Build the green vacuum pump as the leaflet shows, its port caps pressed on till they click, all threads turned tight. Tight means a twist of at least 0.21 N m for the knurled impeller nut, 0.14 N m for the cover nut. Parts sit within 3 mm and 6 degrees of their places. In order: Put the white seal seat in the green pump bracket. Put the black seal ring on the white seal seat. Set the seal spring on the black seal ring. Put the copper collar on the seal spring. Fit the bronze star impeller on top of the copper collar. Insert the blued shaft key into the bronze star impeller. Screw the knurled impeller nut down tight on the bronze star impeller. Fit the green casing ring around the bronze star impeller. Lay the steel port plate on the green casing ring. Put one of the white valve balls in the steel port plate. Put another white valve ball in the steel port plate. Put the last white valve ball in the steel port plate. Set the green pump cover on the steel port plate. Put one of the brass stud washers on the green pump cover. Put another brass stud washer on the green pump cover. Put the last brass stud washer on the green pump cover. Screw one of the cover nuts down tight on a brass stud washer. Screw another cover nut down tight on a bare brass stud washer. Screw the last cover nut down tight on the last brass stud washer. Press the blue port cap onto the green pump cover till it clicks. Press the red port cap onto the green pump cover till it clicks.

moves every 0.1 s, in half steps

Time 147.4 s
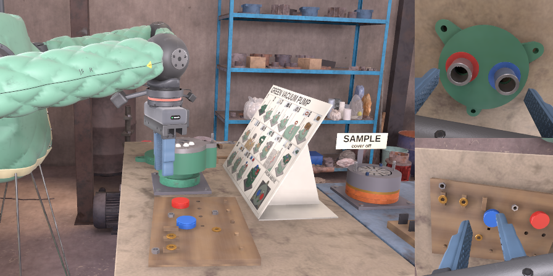C513 R482567447500600500456500590032e385529371 L470584592500600500518500402110e448498712

R485518392e441606498
R486520400498498499500e449586504
R485518413e454564505
R491520438e470540504
R494520464498500501500
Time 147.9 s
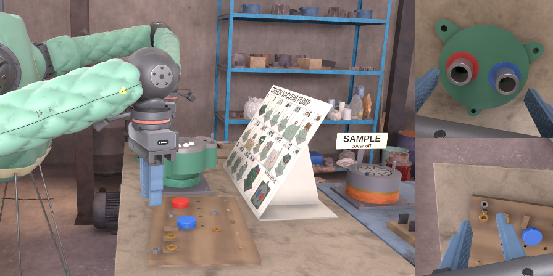C513 R480573425500600500455500589032e371553372 L470584592500600500518500402110e448498712

R498514486
hold
R498496501
hold
hold
hold
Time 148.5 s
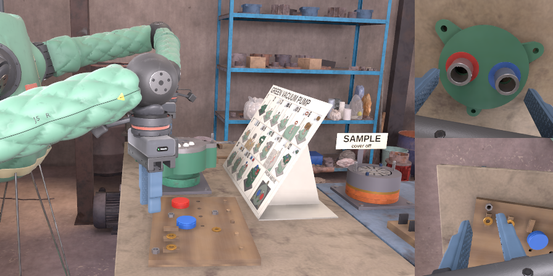C513 R479574424500600500455500589032e370554372 L470584592500600500518500402110e448498712

L499510502
L499524502
L496532501
L496530501
L496526501
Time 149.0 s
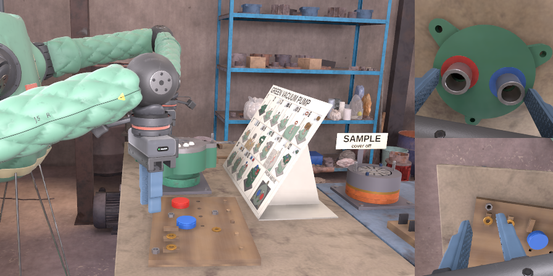C513 R480574424500600500455500589032e370554372 L470591592500600500518500402110e449502712

L499522502
L498512501
L498506501500500500478
hold
hold
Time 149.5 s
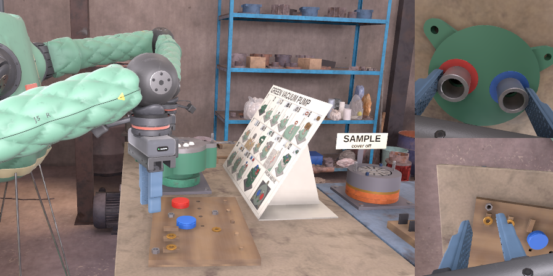C513 R479574424500600500455500589032e370554372 L470594592500600500518500402102e450504712

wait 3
L499492502
L499466502
L498432501e492464500
L499396496498506499500e485444498
L500370492499514498500
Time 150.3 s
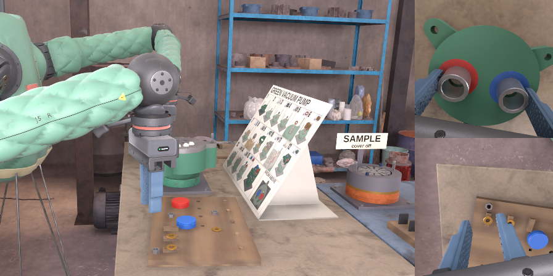C513 R480574424500600500455500589032e370555373 L470584592499600500516500401102e448498712

L502366485500524500500
L506374477500532500500
L509388466499540498500e510456468
L511402459499544498500e517460460
L507432460499552498500e523478458
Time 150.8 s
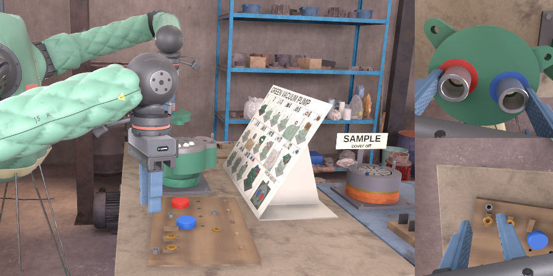C513 R480574424500600500455500589032e370555372 L472556585499600501487500401102e447485707

L507456467498558499500e524500468
L504474472498560501500e527510469
L506480471500558500500e529510464
L507484467500560500500e532510460
L508488462500560500500e534514459
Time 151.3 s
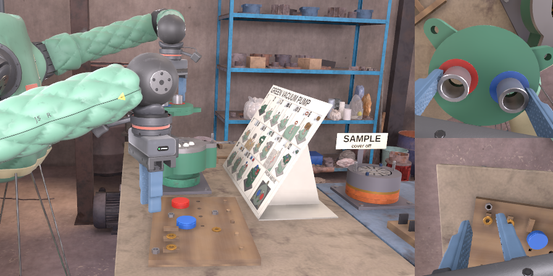C513 R480574424500600500455500589032e370555373 L474550576500600501438500422102e453486700

L507490460500560500500e534516459
L507490459499560498500e533518457
L507490459498560499500e531518458
L507490460498560501500e531518456
L507490460500560500500e532520453
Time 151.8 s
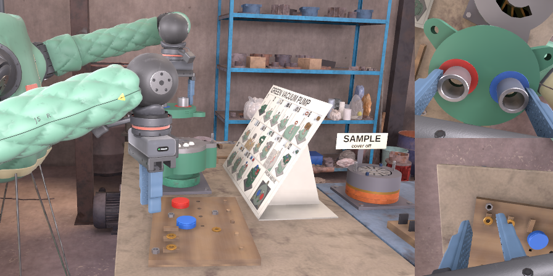C513 R480574424500600500455500589032e370555372 L477550565500600500406500465102e461490691

L507490460500560500500e530518454
L507490460500560500500e529518456
L508490464500560500500e525514457
L507492465500560500500e525518457
L507490465498560501500e523520458
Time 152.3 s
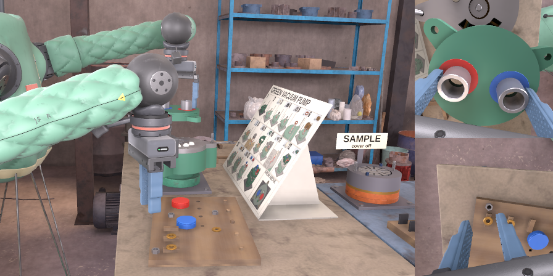C513 R480575424500600500455500589032e370555373 L480550555500600501402500519102e467494681

L506490463498562501500e524520454
L506490463499560498500e523518456
L506490463499560498500e522518454
L507490460500560500500e522518454
L507490460500560500500e522518452
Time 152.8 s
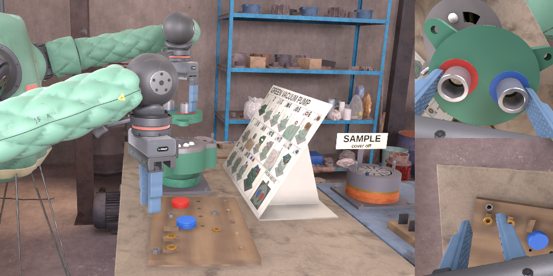C513 R480574424500600500455500589032e370555372 L482550545500600500427500568102e472498671

L507490460500560500500e520518455
L507492465500558500500e517516458
L506492469500560500500e516518460
L503494474500554500500e514518463
L503496480500544500500e512518469
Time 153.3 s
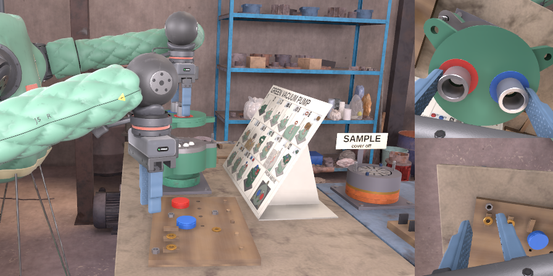C513 R480574424500600500455500589032e370555372 L485551536500600501471499596102e476502662

L501506483498526501500e510518476
L500516485e508518479
L500510492e507516481
Le504508486
hold
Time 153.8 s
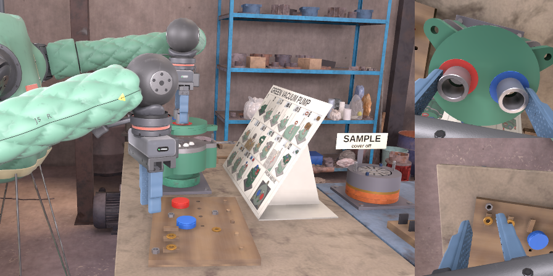C513 R480575424500600500455500589032e370555372 L486555533500600500482500598102e477505659

hold
L497490503
L499496502
L499500502
L499502502
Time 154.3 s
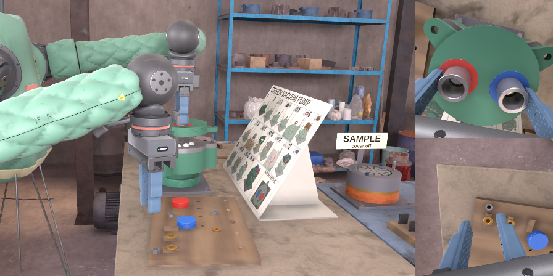C513 R480574424500600500455500589032e370555372 L486556533500600500482500598102e477505659

L497500503
L497500503
L497500503
L498502501
L498502501
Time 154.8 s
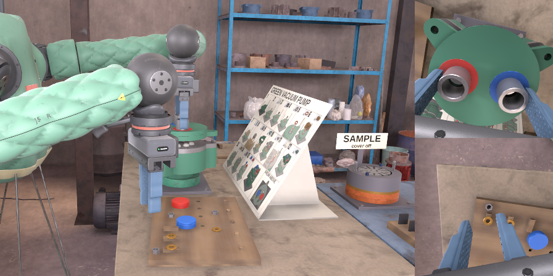C513 R479574424500600500455500589032e370555372 L486559533500600500482500598102e478507659

L496502501
L497502503
L497502503
L498500501
L498500501
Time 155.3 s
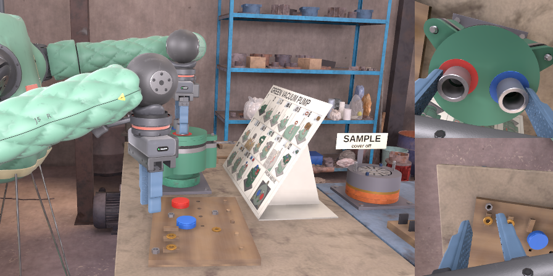C513 R480574424500600500455500589032e370555372 L486562533500600500482500598102e478509659

L498502501
L497502503
L497500503
hold
hold
L498500501500500500510
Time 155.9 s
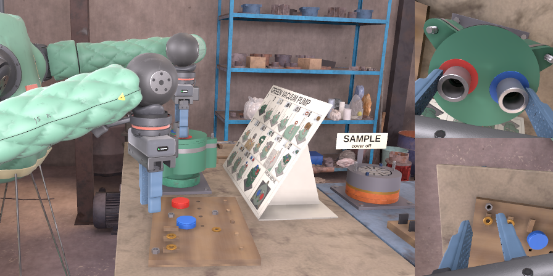C513 R479574424500600500455500589032e370555372 L486564533500600500482500598102e478510659

hold
hold
L497500503
L497498503
R508510506 L499478502
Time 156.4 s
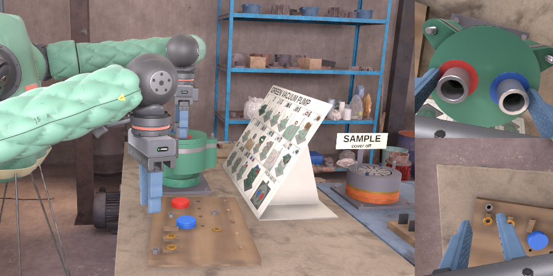C513 R480575424500600500455500589032e370555372 L485564533500600500482500598110e478511659

R522528512 L499448502
R535546519 L498436501e497464490
R540558522 L498440501e497466490
R530556518 L497460503e499480490
R518546511 L497480503e502498491
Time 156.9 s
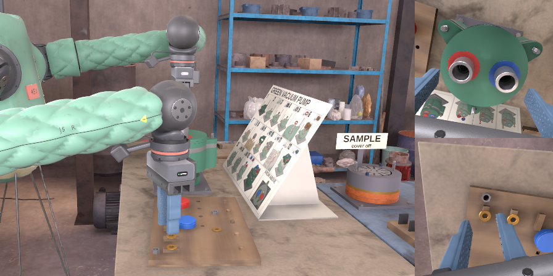C513 R488587428499600499455500589032e376545371 L486552533500600500482500598110e477503659

R506526505
hold
hold
hold
R497506503
